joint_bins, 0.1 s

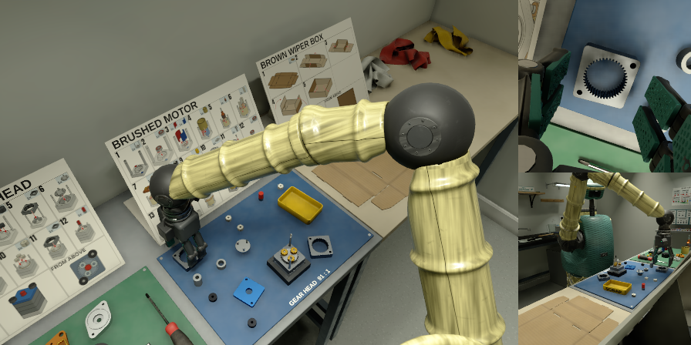R joints 145 2 41 103 -30 -53 119, 652 96 55, 1 1 -100, -91 -41 -1, 69. Torso joints 448. Camera 113 147 890, 61 -28 -74, -40 -92 1

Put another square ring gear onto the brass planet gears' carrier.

127 127 127 129 128 131 128 156 128
